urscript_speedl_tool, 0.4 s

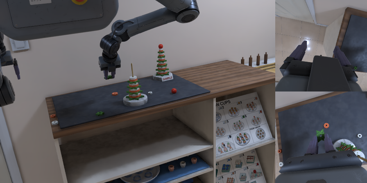R -175 365 1291, -18 82 55, 95 0 31, 24. L -631 303 1187, -11 96 27, 93 0 37, 94. Base. Camera 513, -3 34 94, 100 10 0

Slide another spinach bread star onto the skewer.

speedl(in_tool([0.019, 0.127, -0.180, 0.28, -0.01, -0.39]), a=5) # right
rq_move(199) # right
speedl(in_tool([0.000, 0.000, 0.000, 0.00, 0.00, 0.00]), a=5) # left
rq_move(0) # left
set_base([0.000, 0.000, 0.000])
